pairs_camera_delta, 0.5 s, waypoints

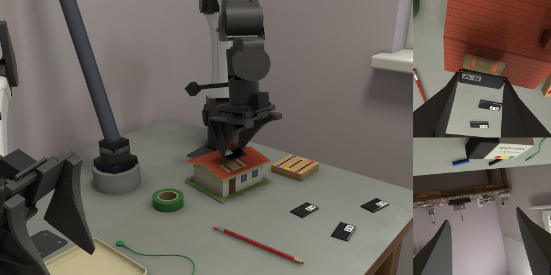R -162 149 524, 84 54 -9, 31 -35 88, 75. L 51 16 909, 8 97 24, 75 -22 63, 52. Camera 448, -1 -93 -37

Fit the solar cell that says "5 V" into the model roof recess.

L: position x=-5 y=+6 z=+2 rotation rx=-0.2 ry=+1.0 rz=+0.9 grip=-3
